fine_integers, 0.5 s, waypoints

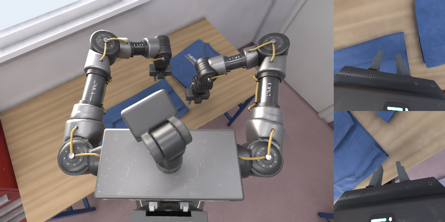R 425 -126 119, 6 7 -100, 10 -99 -6, 37. L 568 60 126, 13 9 -99, 10 -99 -8, 35. Base. Camera -33 -6 1021, 41 2 -91, 1 -100 -2
42497,-12581,11919,-30733,-1447,-1004,3656,56790,6013,12624,-30444,-1434,-2035,3538,0,0,0

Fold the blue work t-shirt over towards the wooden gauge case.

43496,-9771,4686,-29142,-7977,-1619,3656,61147,2942,4741,-28693,-7872,-3336,3538,8,0,0
